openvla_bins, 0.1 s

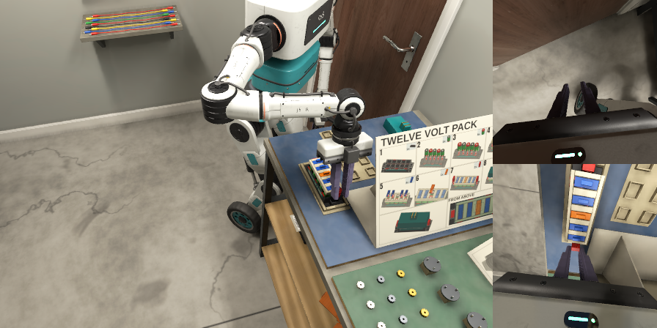R 254 79 908, 7 84 54, 97 -19 17, 19. L 385 -156 1896, 0 67 74, 4 74 -67, 30. Base. Camera 1672, 0 -67 -74

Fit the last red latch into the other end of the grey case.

128 130 129 128 128 128 0 128 128 128 128 128 128 59 128 128 128
